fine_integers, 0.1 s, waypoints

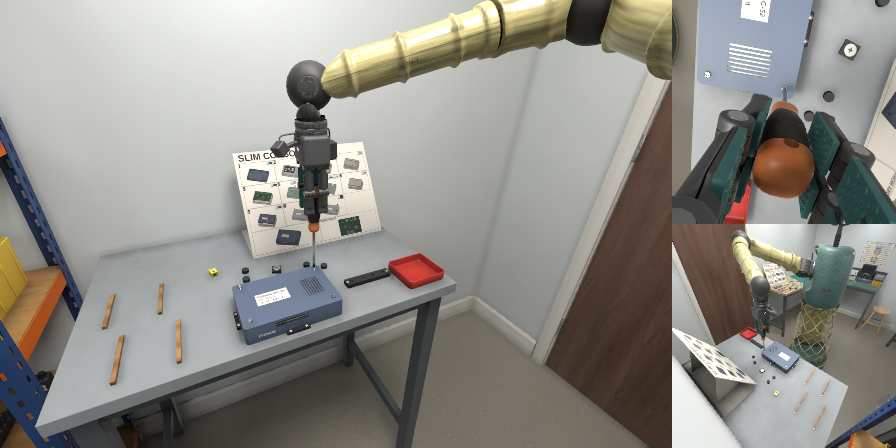R 761 -342 217, 0 0 -100, 85 -52 0, 31. Base. Camera 329 110 472, 57 -70 -44, -77 -63 1
76125,-34183,21743,27360,15348,-3,3083,0,0,0

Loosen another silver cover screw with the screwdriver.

76306,-34295,21398,23026,21316,18,2161,-1,0,2
